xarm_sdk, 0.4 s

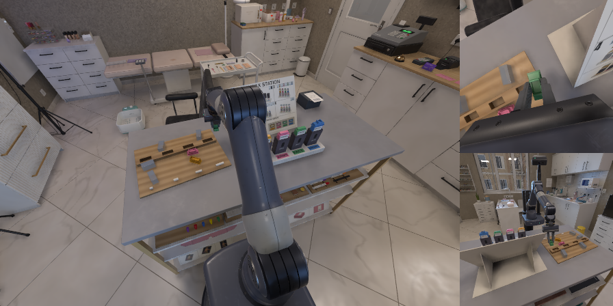R 725 -29 1001, 35 -4 -94, -12 -99 0, 21. Base. Head -18 48. Camera 17 128 1575, 64 -21 -74, -32 -95 0
arm.set_servo_cartesian([725.2, -29.1, 1001.4, -179.9, -20.8, -7.0])
arm.set_gripper_position(162)
base.move(0.0, 0.0, 0.0)
head.move(-18.5, 47.6)

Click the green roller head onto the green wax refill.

arm.set_servo_cartesian([642.7, -105.5, 1030.8, -180.2, -20.1, -27.6])
arm.set_gripper_position(0)
